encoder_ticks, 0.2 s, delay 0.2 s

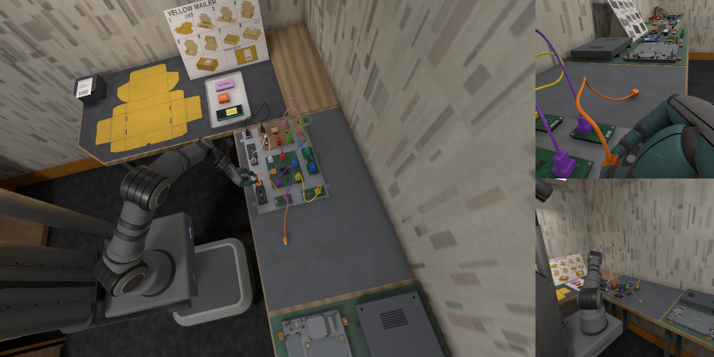R joints -39 49 21 94 107 -83 26, 452 250 75, 76 -3 -65, -3 -100 1, 4, tips 13 26 104, 14 48 105, 6 37 53. Torso joints 532. Base. Camera 521 -132 903, -3 41 -91, 97 -21 -12
1605,2603,2290,3122,3260,1098,2349,4,13,26,104,14,48,105,6,37,53,532,0,0,2048

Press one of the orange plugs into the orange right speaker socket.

1597,2638,2282,3108,3250,1106,2369,0,13,31,103,14,43,103,6,37,54,532,0,0,2048
